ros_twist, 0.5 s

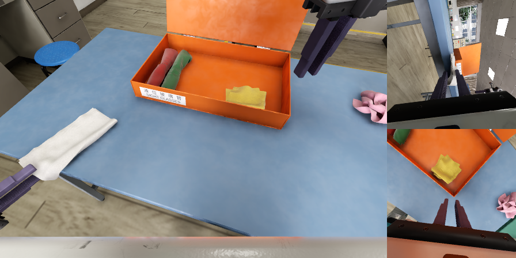R 476 -249 213, 0 0 -100, 26 -97 0, 22. L 325 430 -6, 82 -57 -4, 4 -2 100, 25. Base. Head 0 55. Camera 142 0 460, 57 0 -82, 0 -100 0

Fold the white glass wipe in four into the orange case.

right_twist: {linear: {x: 0.000, y: 0.000, z: 0.000}, angular: {x: 0.00, y: 0.00, z: 0.00}}
right_gripper: {position: 0.022}
left_twist: {linear: {x: 0.000, y: 0.000, z: 0.009}, angular: {x: 0.00, y: 0.00, z: 0.00}}
left_gripper: {position: 0.010}
cmd_vel: {linear: {x: 0.000, y: 0.000}, angular: {z: 0.000}}
head: {pan: 0.00, tilt: 0.00}
